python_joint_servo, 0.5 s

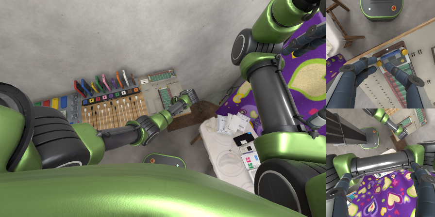R joints -3 76 130 -2 114 2, 272 -207 1622, 0 0 -100, 100 0 0, 126, tips 0 -75 146, 12 74 147, -12 74 147. L joints -37 23 54 -34 -98 -59, 498 -14 907, -1 -1 -100, 11 99 -1, 16, tips 0 17 145, 12 -16 147, -12 -16 147. Torso joints 832. Base. Head 10 66. Camera 94 9 1814, 40 7 -91, 17 -99 0
right.servo_j([-0.056, 1.332, 2.262, -0.039, 1.992, 0.027])
right.gripper.move(0.126)
right.move_thumb(0.000, -0.075, 0.146)
right.move_index(0.012, 0.074, 0.147)
right.move_middle(-0.012, 0.074, 0.147)
left.servo_j([-0.638, 0.405, 0.947, -0.590, -1.715, -1.025])
left.gripper.move(0.016)
left.move_thumb(0.000, 0.017, 0.145)
left.move_index(0.012, -0.016, 0.147)
left.move_middle(-0.012, -0.016, 0.147)
torso.move(0.832)
base.move(0.000, 0.000, 0.000)
head.move(0.170, 1.149)

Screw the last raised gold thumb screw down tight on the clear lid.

left.servo_j([-0.638, 0.392, 1.004, -0.594, -1.753, -1.051])
left.gripper.move(0.015)
head.move(0.168, 1.147)
